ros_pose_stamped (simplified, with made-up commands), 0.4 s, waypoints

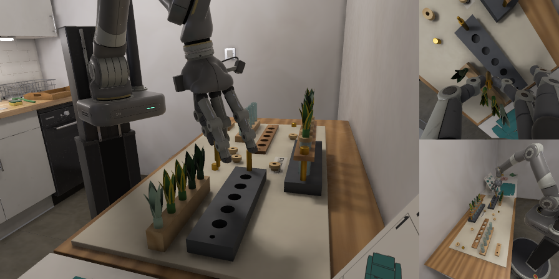R 667 -20 185, 6 13 -99, 97 -23 3, 8, tips 0 -18 175, 30 94 176, 0 14 178, -30 95 176. Camera 1143 -422 380, -74 60 -30, 64 77 -5
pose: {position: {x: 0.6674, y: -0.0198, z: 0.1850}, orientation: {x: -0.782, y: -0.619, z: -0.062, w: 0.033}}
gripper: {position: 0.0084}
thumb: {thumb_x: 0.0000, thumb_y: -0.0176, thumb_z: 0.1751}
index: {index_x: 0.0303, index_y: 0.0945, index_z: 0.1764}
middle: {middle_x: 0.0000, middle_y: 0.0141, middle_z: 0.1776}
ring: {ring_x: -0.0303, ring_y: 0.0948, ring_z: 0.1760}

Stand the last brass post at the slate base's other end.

pose: {position: {x: 0.7632, y: -0.1224, z: 0.1603}, orientation: {x: -0.895, y: -0.441, z: -0.073, w: 0.015}}
gripper: {position: 0.0000}
thumb: {thumb_x: 0.0000, thumb_y: -0.0003, thumb_z: 0.1670}
index: {index_x: 0.0303, index_y: 0.0949, index_z: 0.1760}
middle: {middle_x: 0.0000, middle_y: -0.0138, middle_z: 0.1634}
ring: {ring_x: -0.0303, ring_y: 0.0947, ring_z: 0.1761}
